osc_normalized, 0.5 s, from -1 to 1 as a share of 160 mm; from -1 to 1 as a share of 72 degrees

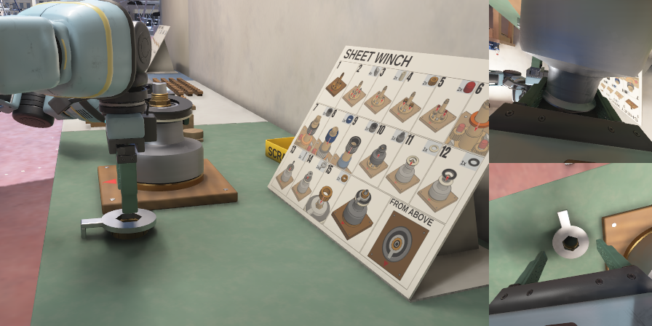R 503 -208 863, 0 0 -100, 1 100 0, 95. L 582 -19 931, 20 -96 -18, 98 20 0, 81. Base. Camera 459 -929 1110, 29 92 -27, 96 -29 1

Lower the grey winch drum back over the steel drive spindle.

[0.008, 0.003, 0.000, 0.000, 0.000, 0.000, -0.73, -0.003, 0.000, -0.043, 0.000, 0.000, 0.000, -0.30, 0.000, 0.000, 0.000]
